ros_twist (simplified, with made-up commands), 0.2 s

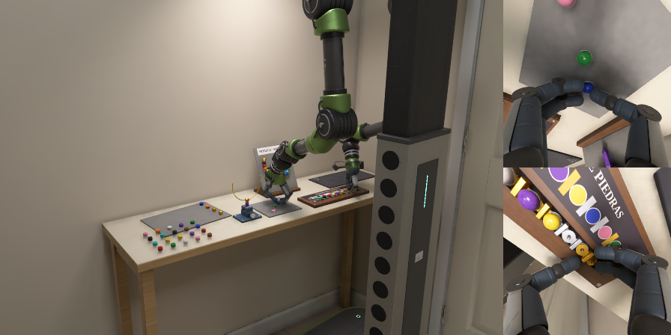R 247 -170 814, -2 -7 -100, 77 -64 3, 19, tips 0 -18 129, 12 17 131, -12 17 130. L 364 157 811, 0 -14 -99, 93 37 -5, 7, tips 0 12 128, 12 -13 130, -12 -11 130. Base. Camera -921 1343 1487, 74 -61 -29, -63 -77 -1

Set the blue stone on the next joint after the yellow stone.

right_twist: {linear: {x: -0.001, y: 0.000, z: 0.004}, angular: {x: 0.00, y: 0.00, z: 0.00}}
right_gripper: {position: 0.019}
right_thumb: {thumb_x: 0.000, thumb_y: 0.000, thumb_z: 0.000}
right_index: {index_x: 0.000, index_y: 0.000, index_z: 0.000}
right_middle: {middle_x: 0.000, middle_y: 0.000, middle_z: 0.000}
left_twist: {linear: {x: 0.000, y: 0.000, z: 0.000}, angular: {x: 0.00, y: 0.00, z: 0.00}}
left_gripper: {position: 0.005}
left_thumb: {thumb_x: 0.000, thumb_y: 0.000, thumb_z: 0.000}
left_index: {index_x: 0.000, index_y: 0.000, index_z: 0.000}
left_middle: {middle_x: 0.000, middle_y: 0.000, middle_z: 0.000}
cmd_vel: {linear: {x: 0.000, y: 0.000}, angular: {z: 0.00}}
